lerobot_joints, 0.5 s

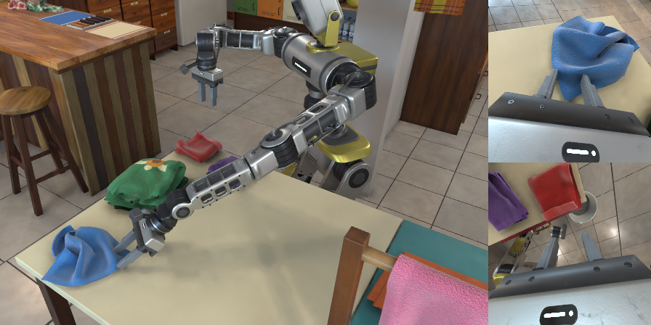R joints 81 52 -69 122 -87 104 46, 363 -191 1012, 1 0 -100, 40 -91 0, 45. L joints 73 16 -99 19 -79 19 1, 762 284 857, 78 -5 -62, -2 -100 5, 45. Torso joints 415. Base. Camera 762 1098 1659, -32 -76 -56, -92 38 1
{"right_j1.pos": 81.3, "right_j2.pos": 52.1, "right_j3.pos": -69.0, "right_j4.pos": 122.2, "right_j5.pos": -87.2, "right_j6.pos": 104.5, "right_j7.pos": 45.6, "right_grip.pos": 41, "left_j1.pos": 73.2, "left_j2.pos": 16.4, "left_j3.pos": -99.4, "left_j4.pos": 19.3, "left_j5.pos": -79.5, "left_j6.pos": 18.5, "left_j7.pos": 1.0, "left_grip.pos": 41, "t1.pos": 414.9, "forward.pos": 0.0, "left.pos": 0.0, "turn_left.pos": 0.0}

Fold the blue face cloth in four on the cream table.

{"right_j1.pos": 81.3, "right_j2.pos": 52.0, "right_j3.pos": -69.0, "right_j4.pos": 122.0, "right_j5.pos": -87.2, "right_j6.pos": 104.5, "right_j7.pos": 45.6, "right_grip.pos": 41, "left_j1.pos": 72.6, "left_j2.pos": 14.1, "left_j3.pos": -97.6, "left_j4.pos": 15.7, "left_j5.pos": -77.9, "left_j6.pos": 19.5, "left_j7.pos": -2.5, "left_grip.pos": 31, "t1.pos": 414.6, "forward.pos": 0.1, "left.pos": 0.0, "turn_left.pos": 0.0}
